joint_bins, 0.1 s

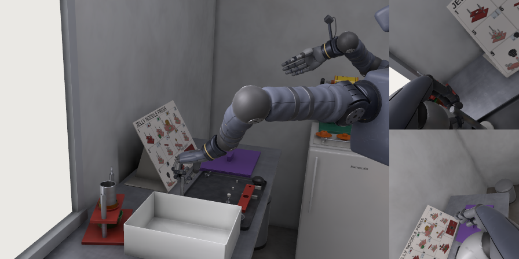R joints 95 12 -64 122 47 -99 162, 458 109 503, 38 84 -38, 81 -50 -30, 96, tips 15 -12 123, 21 106 124, 4 106 125, -13 107 122, -28 104 102. L joints 29 97 -65 118 15 -57 107, 412 559 130, 14 20 -97, -70 -68 -24, 7, tips 15 -35 124, 24 -57 126, 7 -58 125, -10 -40 66, -22 -39 60. Torso joints 848. Base. Camera -732 1150 711, 84 -46 -30, -47 -88 4

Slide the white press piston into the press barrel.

128 128 128 128 128 128 128 255 128 128 128 128 128 128 128 128 128 128 128 128 128 128 128 128 128 128 128 128 128 128 0 128 128 128 128 129 128 128 128 128 128 128 128 128 128 128 128 128 128 128
